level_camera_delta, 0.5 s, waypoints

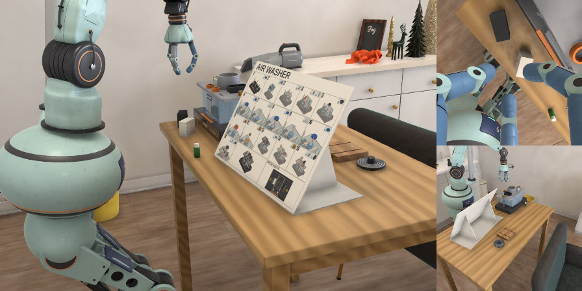R -138 287 1588, 0 100 0, 67 0 -74, 33, tips 0 -24 146, 22 12 146, -21 12 146. Base. Camera 496, -1 34 94, 100 4 0

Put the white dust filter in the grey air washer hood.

R502501501500500500499i500499500m500500500 B490497500
